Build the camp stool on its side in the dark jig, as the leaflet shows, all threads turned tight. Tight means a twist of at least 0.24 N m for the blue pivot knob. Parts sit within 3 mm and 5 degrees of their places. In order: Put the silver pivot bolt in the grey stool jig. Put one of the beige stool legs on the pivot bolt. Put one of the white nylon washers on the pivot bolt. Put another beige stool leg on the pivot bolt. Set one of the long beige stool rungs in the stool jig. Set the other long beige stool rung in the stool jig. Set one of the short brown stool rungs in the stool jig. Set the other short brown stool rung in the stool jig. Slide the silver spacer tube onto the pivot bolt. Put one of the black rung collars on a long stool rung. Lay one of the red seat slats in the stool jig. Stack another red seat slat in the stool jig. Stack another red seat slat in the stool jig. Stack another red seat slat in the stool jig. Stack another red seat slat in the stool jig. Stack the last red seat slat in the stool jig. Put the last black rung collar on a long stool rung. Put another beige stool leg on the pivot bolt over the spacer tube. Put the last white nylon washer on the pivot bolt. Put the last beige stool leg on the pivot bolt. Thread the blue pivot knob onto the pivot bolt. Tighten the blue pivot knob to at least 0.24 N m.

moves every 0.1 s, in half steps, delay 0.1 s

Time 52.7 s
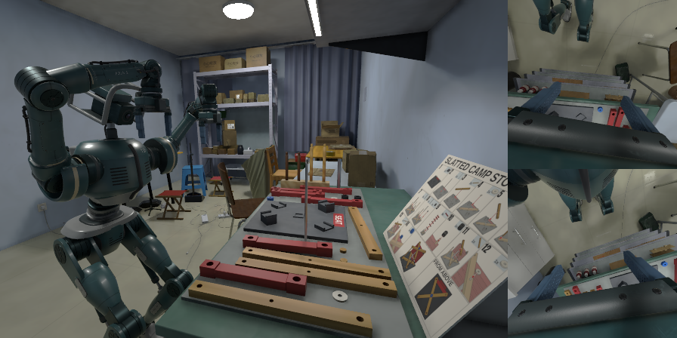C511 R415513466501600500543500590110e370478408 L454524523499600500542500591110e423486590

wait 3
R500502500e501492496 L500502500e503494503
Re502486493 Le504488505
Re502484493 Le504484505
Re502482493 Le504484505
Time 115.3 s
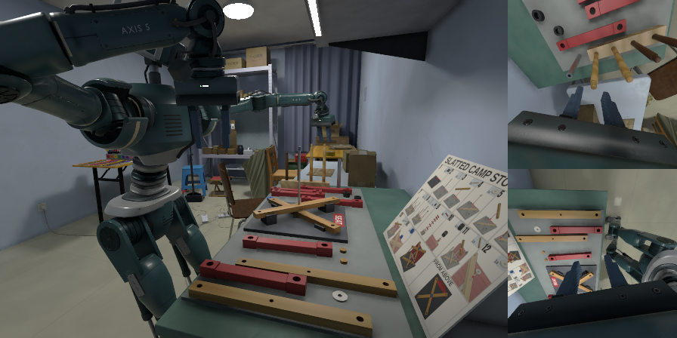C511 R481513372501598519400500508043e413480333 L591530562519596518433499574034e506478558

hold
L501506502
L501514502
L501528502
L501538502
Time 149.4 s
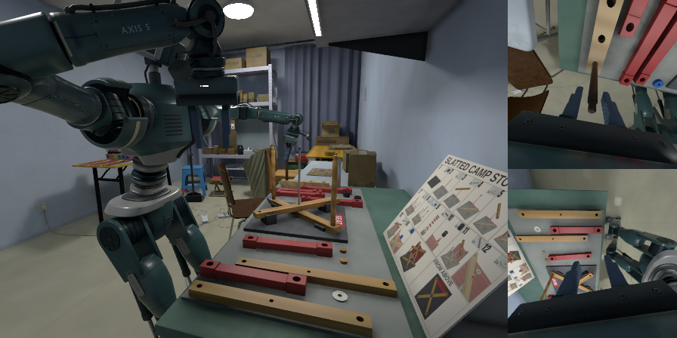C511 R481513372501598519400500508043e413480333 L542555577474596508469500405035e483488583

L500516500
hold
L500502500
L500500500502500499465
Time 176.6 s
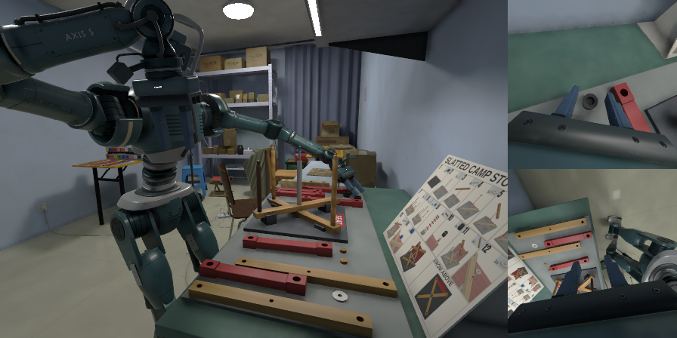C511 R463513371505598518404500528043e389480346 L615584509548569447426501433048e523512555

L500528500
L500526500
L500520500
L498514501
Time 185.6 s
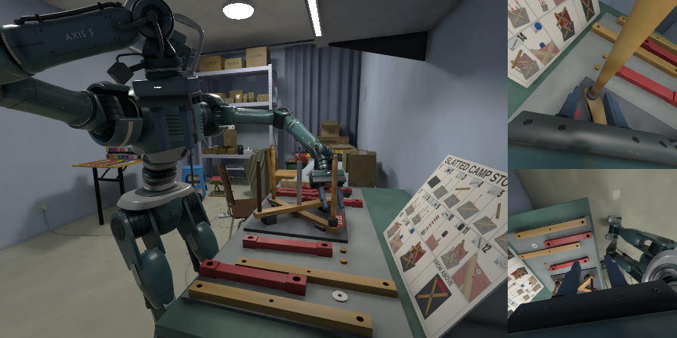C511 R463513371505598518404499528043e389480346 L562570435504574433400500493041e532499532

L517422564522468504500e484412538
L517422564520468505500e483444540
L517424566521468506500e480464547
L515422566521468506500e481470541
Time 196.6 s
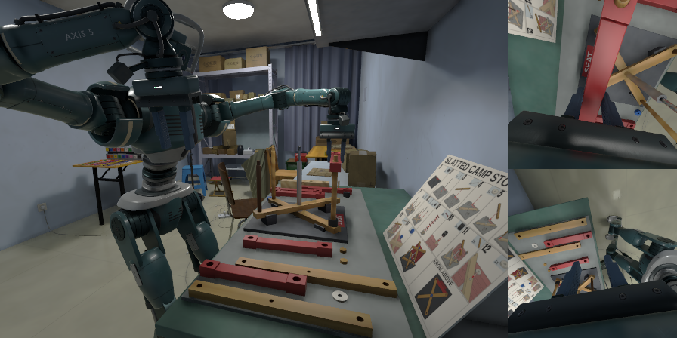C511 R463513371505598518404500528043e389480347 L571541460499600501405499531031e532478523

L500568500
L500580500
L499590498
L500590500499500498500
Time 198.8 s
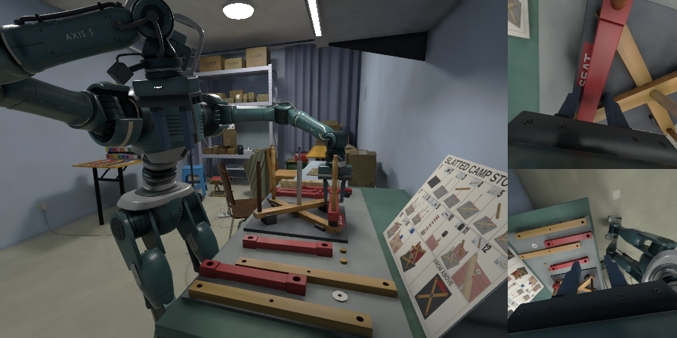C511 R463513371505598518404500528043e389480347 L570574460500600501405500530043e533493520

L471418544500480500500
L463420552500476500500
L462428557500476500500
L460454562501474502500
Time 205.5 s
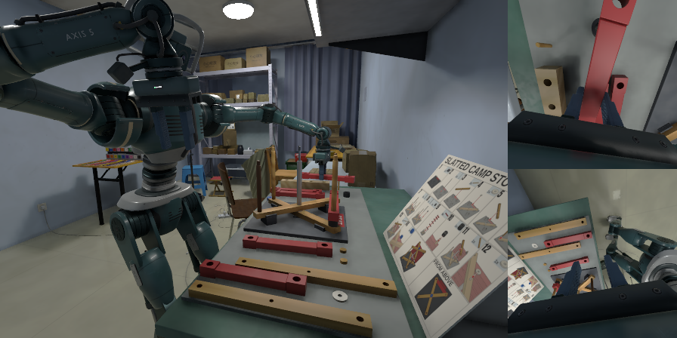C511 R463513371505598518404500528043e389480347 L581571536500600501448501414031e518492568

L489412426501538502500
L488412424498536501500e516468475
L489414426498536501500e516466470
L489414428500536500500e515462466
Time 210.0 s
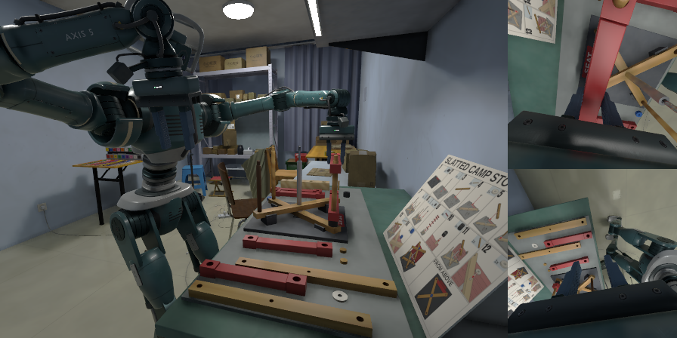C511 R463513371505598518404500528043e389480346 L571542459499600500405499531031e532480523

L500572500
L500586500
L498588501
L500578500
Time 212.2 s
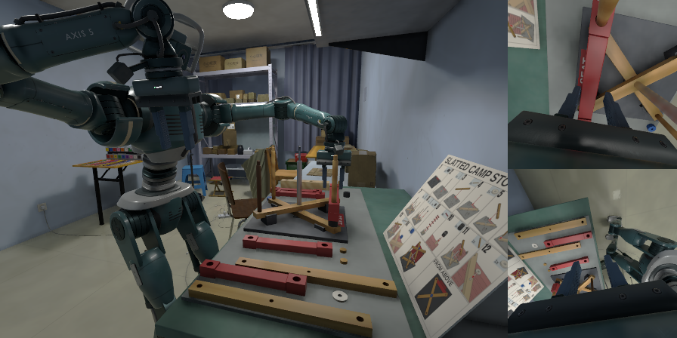C511 R463513371505598518404500528043e389480346 L567560457499600500408500539043e533487522

L465402464499530502507
L465402464499530502500
L465404464499530502500e489454478
L465414466497530503500
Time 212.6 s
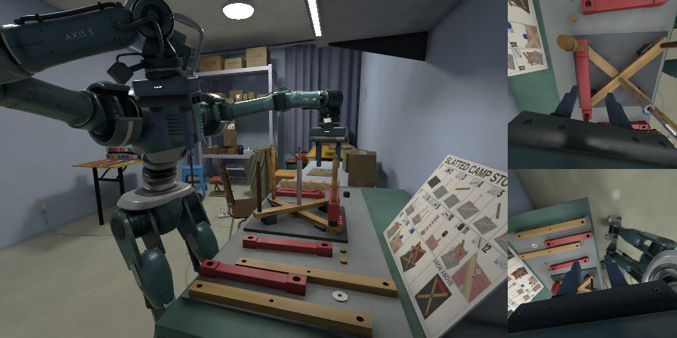C511 R463513371505598518404500528043e389480346 L560540449498600498418500557050e532479520

L465430466497528503500
L465456464499530502500
L462482461499534502500
L461508459497536505500
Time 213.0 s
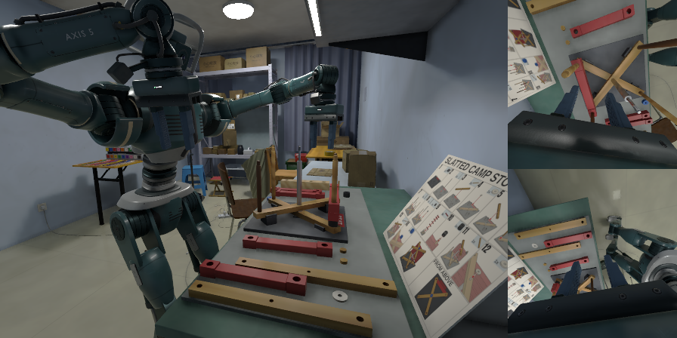C511 R463513371505598518404500528043e389480347 L553524442496600497433500574050e530472515

L461528459497536505500
L460554457497534505500
L459578458499536502500
L459590458499536502500
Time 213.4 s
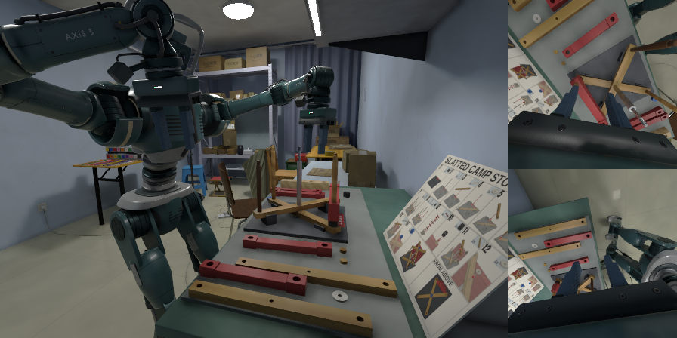C511 R463513371505598518404500528043e389480346 L544530433491600496454499589050e530476508

L459594458499536504500
L460592457499536504500e493544454
L459592458497536505500e490544453
L459590458499536504500
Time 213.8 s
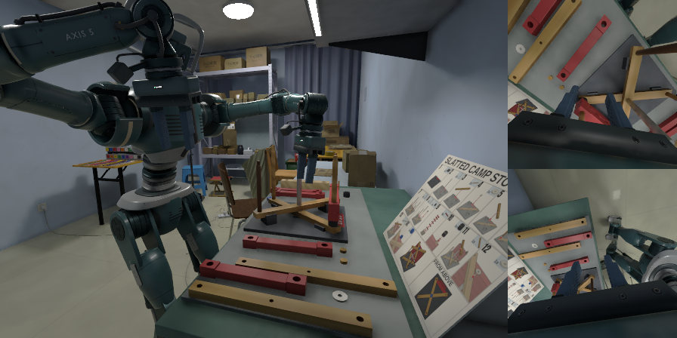C511 R463513371505598518404500528043e389480347 L535549424488599499480499598050e530486499

L461590459499536504500
L461590459499536504500
L462586461499534502500
L468574468501528502500
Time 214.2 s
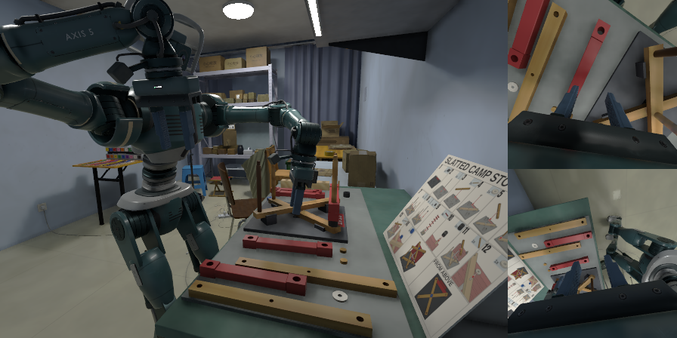C511 R463513371505598518404500528043e389480346 L527569416484599502507499600050e525497487

L476560476501522502500
L485540484499514502500
L491524490498508501500
L497510497
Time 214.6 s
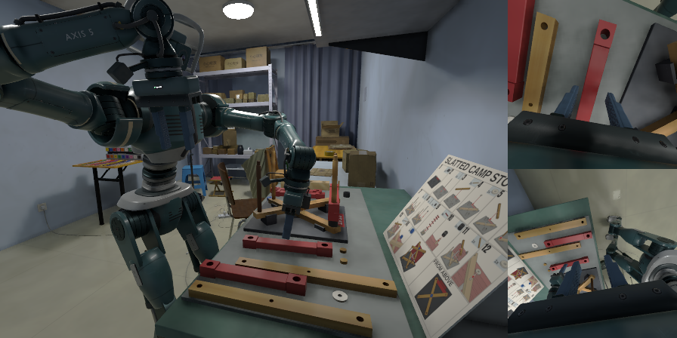C511 R463513371505598518404500528043e389480346 L521582410483598505524500597050e520505479

hold
hold
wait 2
L500506500
L501512502
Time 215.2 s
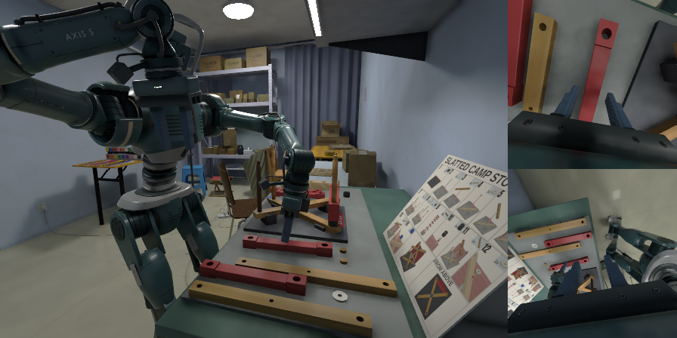C511 R463513371505598518404500528043e389480346 L520583410483598504525500597050e519506478

L501522502
L501528502
L500532500
L500528500
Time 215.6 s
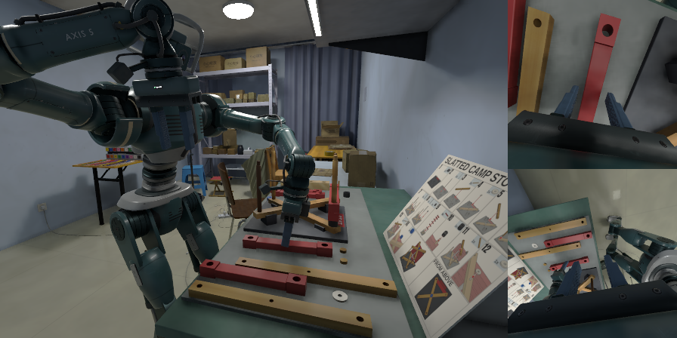C511 R463513371505598518404500528043e389480347 L520587410483598504525500597050e519509478

L500520500
L500512500
hold
L500502500
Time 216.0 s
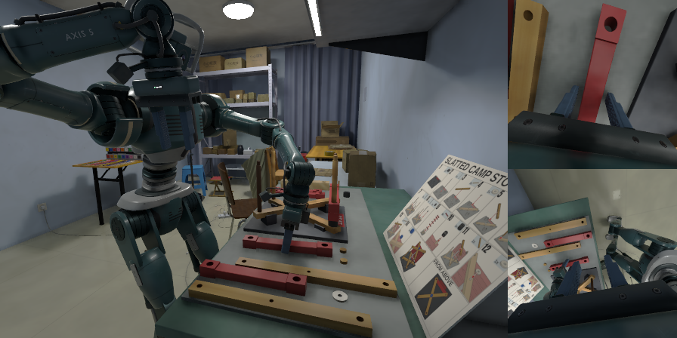C511 R463513371505598518404500528043e389480347 L520592410483598504525500597050e517511477

L500500500500500500460
L500500500500500500460
L500500500500500500460
L500500500500500500464
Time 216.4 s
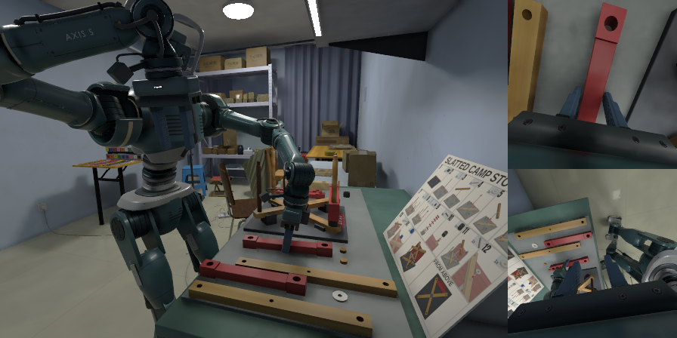C511 R463513371505598518404500528043e389480347 L520592410483598504525500597036e517511477

hold
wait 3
L502492499
L504482501500498500500
L509462502500494500500
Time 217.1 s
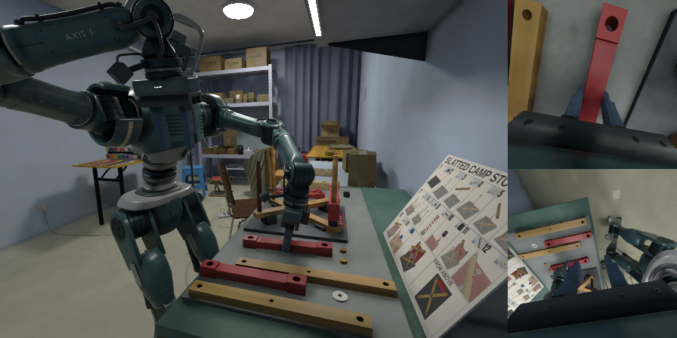C511 R463513371505598518404500528043e389480347 L521592410483598505525500597031e517511477

L514444504500492500500
L524424505500486500500
L533412507500480500500
L540404509501476502500
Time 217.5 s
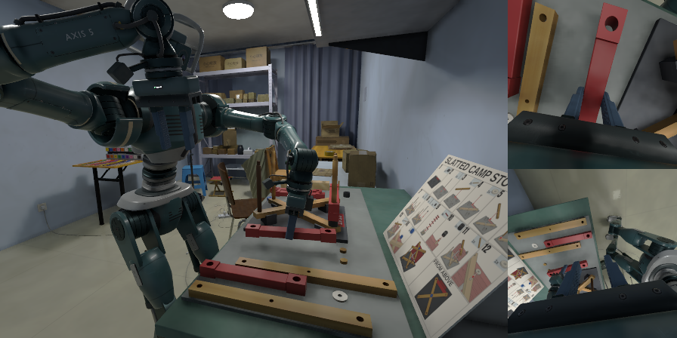C511 R463513371505598518404500528043e389480347 L524580411483599503519500598031e521505480

L542400509501476502500
L542400509500476500500
L540402509502476499500
L542400509500476500500
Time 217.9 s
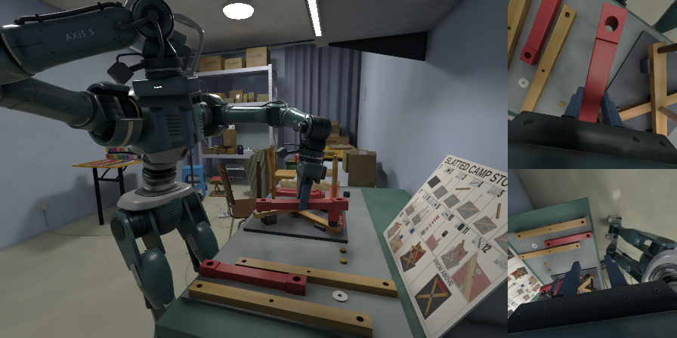C511 R463513371505598518404500528043e389480347 L533560413482598500501500600031e524494484

L540400509500476500500
L541402511500476500500
L543402510500476500500
L545414510500474500500
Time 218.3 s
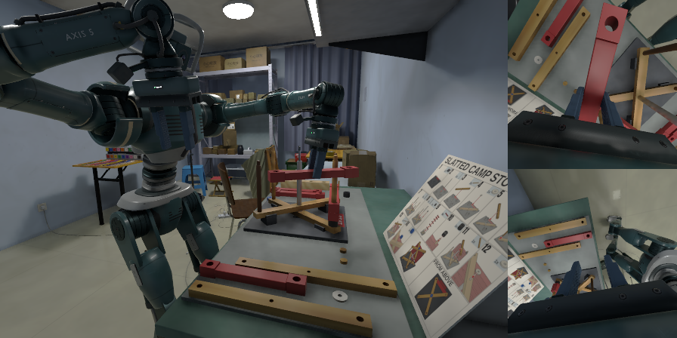C511 R463513371505598518404500528043e389480347 L542539414483598497483500599031e524484486

L545430510500474500500
L546456516500470500500
L548478521502466499500
L547492532502464499500
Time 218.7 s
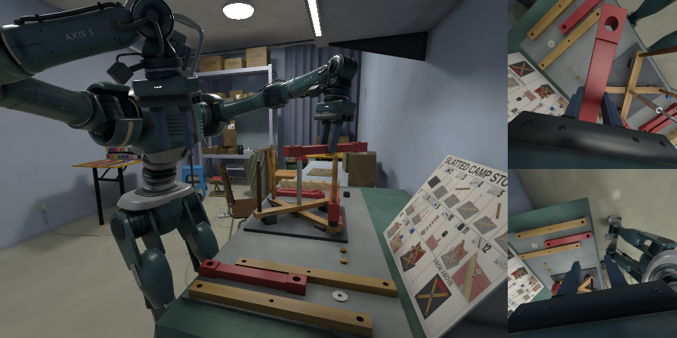C511 R463513371505598518404500528043e389480347 L551524417483598494464500593031e522478484

L541498540500464500500
L533500549499462498500e527488563
L526500555500462500500
L520500561500464500500
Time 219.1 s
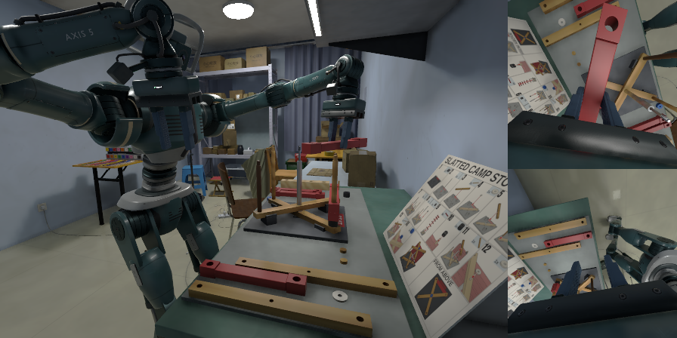C511 R463513371505598518404500528043e389480347 L560523425486599490440499580031e526477492

L518500563500464500500
L518500563500462500500
L518500561500462500500
L516500562500464500500
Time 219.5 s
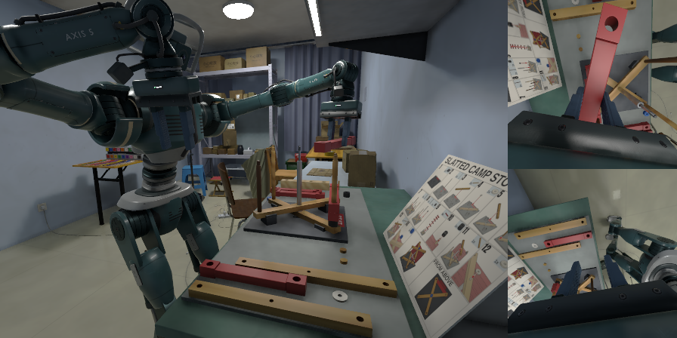C511 R463513371505598518404500528043e389480347 L564523438489599487420499560031e530476509

L517500558500466500500
L515502550501472502500
L511504538501478502500
L508504527500484500500
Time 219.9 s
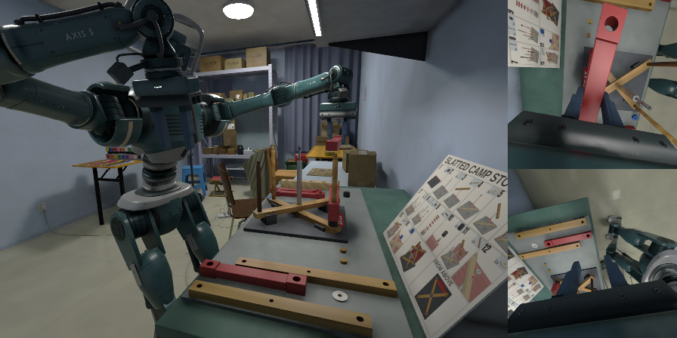C511 R463513371505598518404500528043e389480347 L568523450493599485408499539031e531475522

L505502517500490500500
L502502508
hold
hold
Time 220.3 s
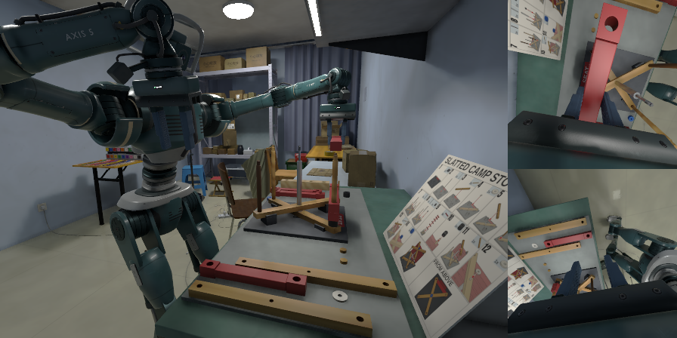C511 R463513371505598518404500528043e389480347 L569524454494599484405499531031e531476526

hold
hold
L500508500
L500518500
L501530502
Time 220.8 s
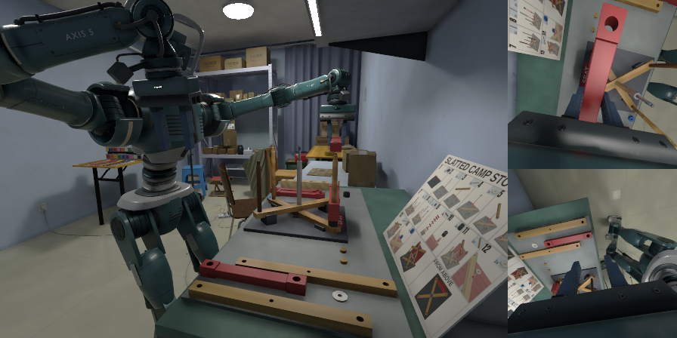C511 R463513371505598518404500528043e389480347 L569525454494599484405499531031e531476526

L501534502
L500532500499498498500
L500528500
L500528500500500500500
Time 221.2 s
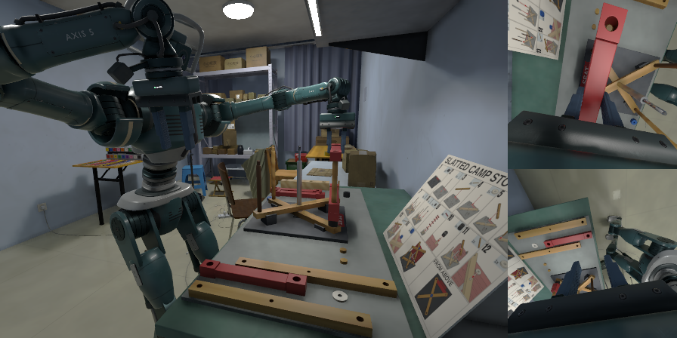C511 R463513371505598518404500528043e389480346 L569532454494599484405500531031e532479527

L501528502
L500524500e499500502
L500518500
L500508500
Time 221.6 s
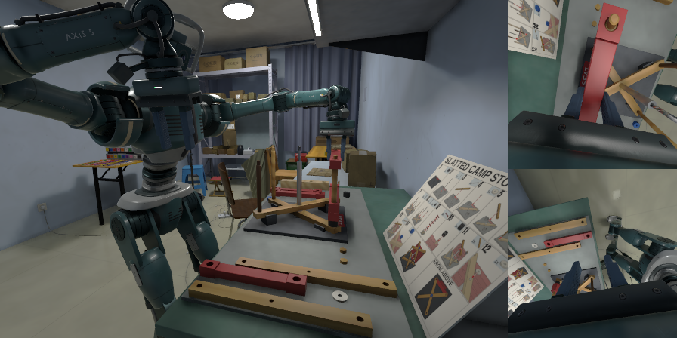C511 R463513371505598518404499528043e389480347 L569538455494599484405499531031e532481527

hold
hold
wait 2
L500508500
L500522500
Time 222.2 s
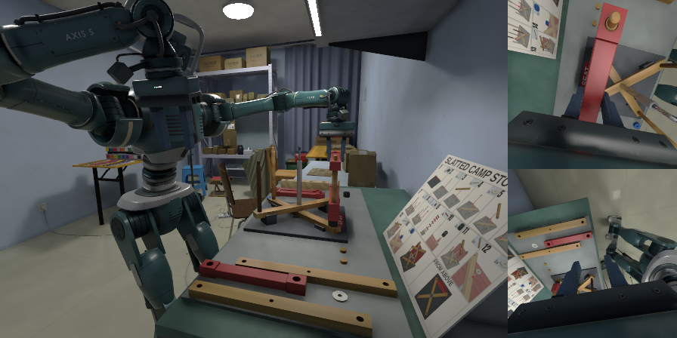C511 R463513371505598518404500528043e389480346 L569539455494599484405499531031e532481527

L500542500
L500560500
L500576500
L500582500
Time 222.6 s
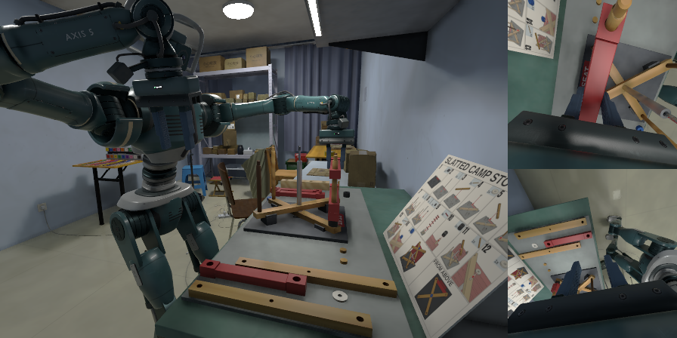C511 R463513371505598518404500528043e389480346 L569547455494599484405499531031e533484527

L499570498
L499552498
L500532500
L501520502
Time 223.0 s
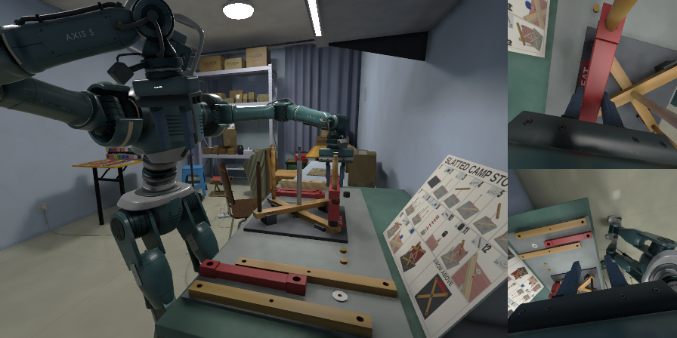C511 R463513371505598518404500528043e389480346 L569562455494599484405499531031e533491526

L500508500
L500502500500500500512
hold
hold
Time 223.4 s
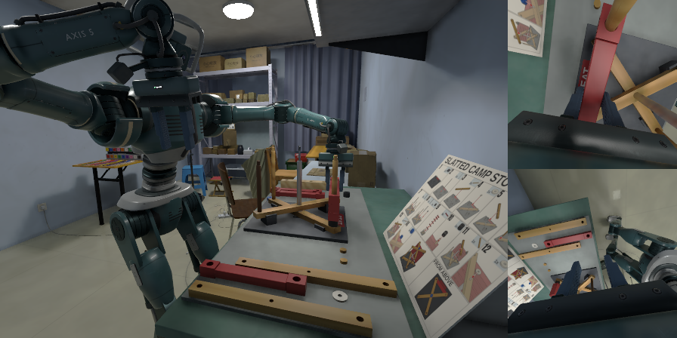C511 R463513371505598518404500528043e389480346 L569564455494599484405499531037e533492526

hold
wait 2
L500490500
L498478501
L494458502
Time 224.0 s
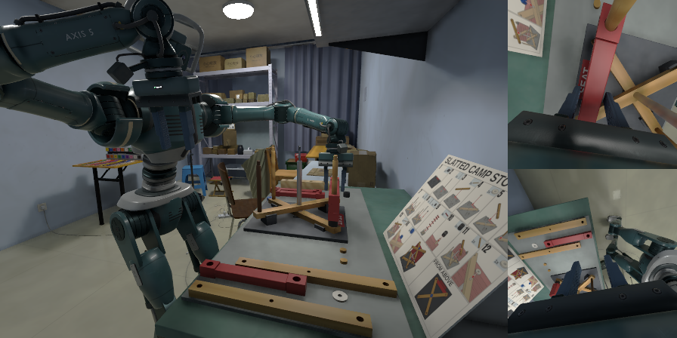C511 R463513371505598518404500528043e389480346 L569564455494599484405499531043e533492526

L489440505
L479422512
L466410520
L459404524
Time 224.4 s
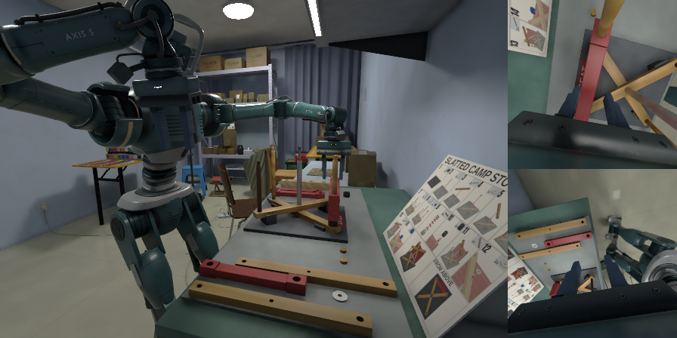C511 R463513371505598518404500528043e389480346 L566552456494599484405499531043e533487530

L455402526e485450540
L455402524
L457406523
L462420521
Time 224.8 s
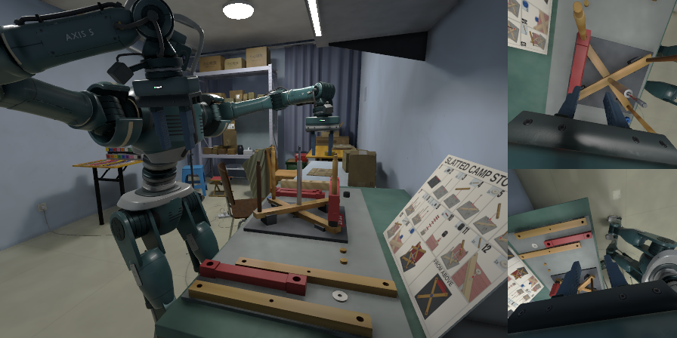C511 R463513371505598518404500528043e389480346 L558531461494599484405500531043e530477538

L472436517
L480456510
L488474508
L495490504500500500500
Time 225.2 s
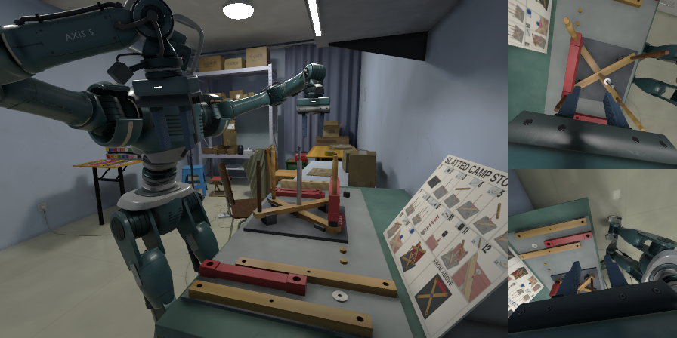C511 R463513371505598518404500528043e389480346 L551517464494599484405500531043e527472543

hold
hold
B500500499
L500500500 B500500489
B500500472
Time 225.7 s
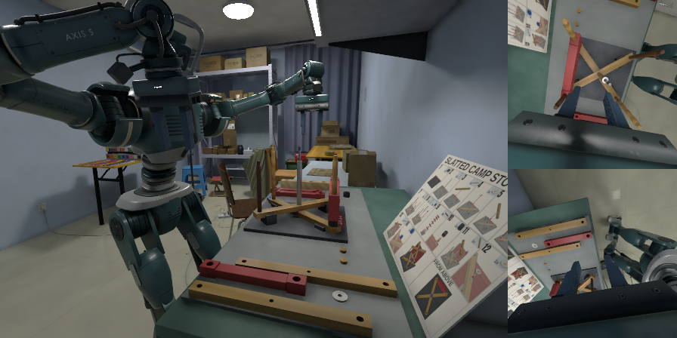C511 R463513371505598518404500528043e389480347 L551515465494599484405500531043e527472543

B500500455
B500500444
B500501443
B500501450
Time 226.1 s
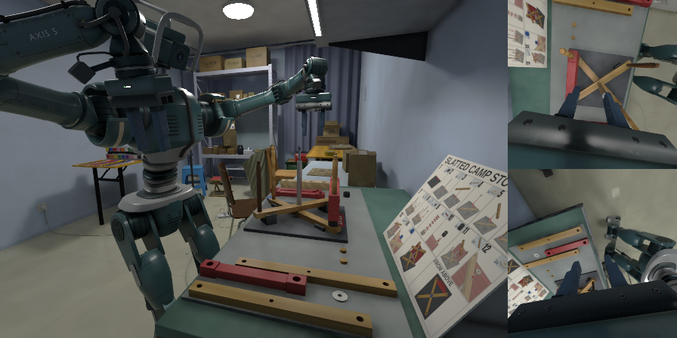C511 R451513366507598518408500539043e374480351 L548515449492599485409499542043e534472530

B500500466
B500500484
hold
hold
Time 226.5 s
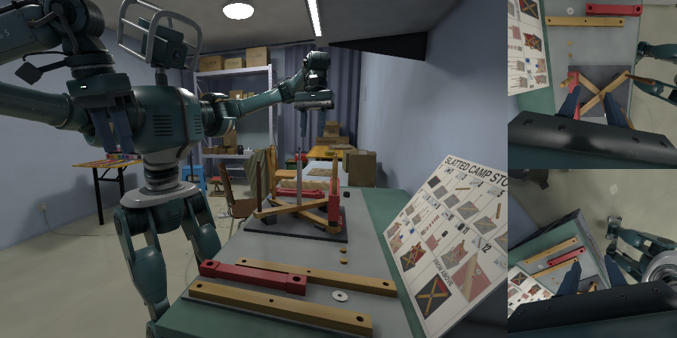C511 R438513363509598517413500549043e360480356 L544515435491599486414499551043e539472517

hold
hold
hold
hold
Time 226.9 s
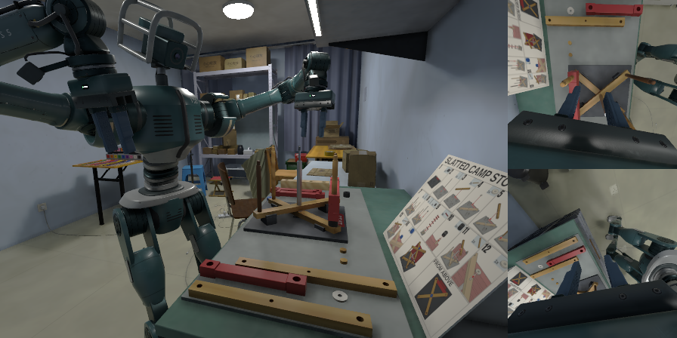C511 R439513363509598517413500549043e361480356 L544515436491599486414500551043e539472517

hold
L497496497500496500500
L493492492500492500500
L487500483500486500500
L480514475500480500500
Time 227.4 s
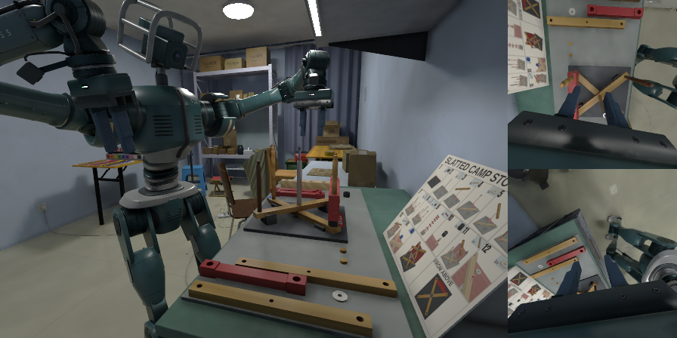C511 R439513363509598517413500549043e361480356 L544514435491599485412500548043e539471517

L473532466500472500500
L467544458500466500500
L466550454500462500500
L464552454500462500500
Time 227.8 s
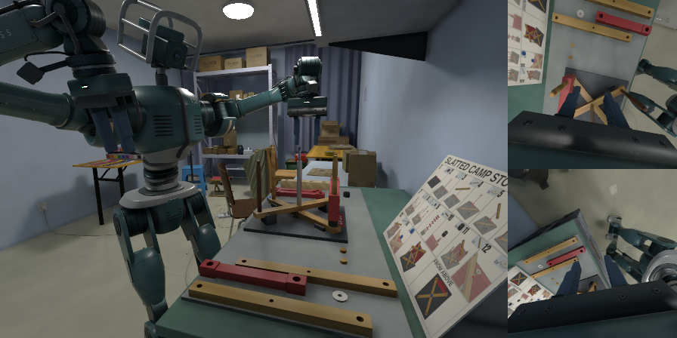C511 R439513363509598517413500549043e361480356 L537522427495599484404500528043e539471512

L464552454500462500500
L464554454500462500500
L464554454498460501500e494500450
L464552454498460501500
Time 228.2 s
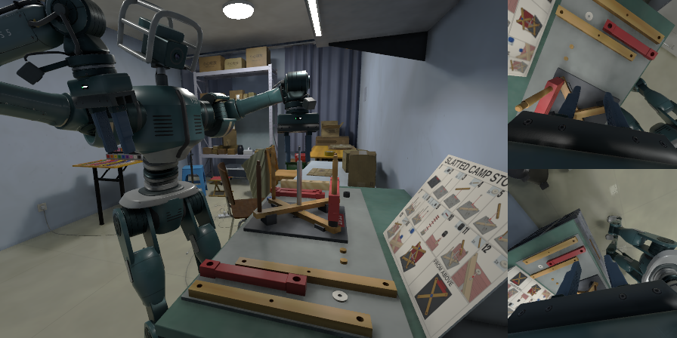C511 R439513363509598517413500549043e361480356 L530533417500599484400500500043e538473502

L466550454500460500500
L466552454500460500493
L466552456499462498500
L464552454498462499500
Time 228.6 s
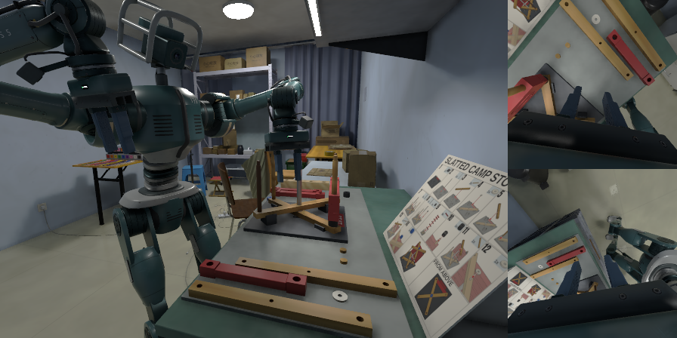C511 R439513363509598517413500549043e361480356 L522544408504599484404500471036e536474490

L462552455498460501500
L462552455500460500500
L464552454500462500500
L464552456500462500500
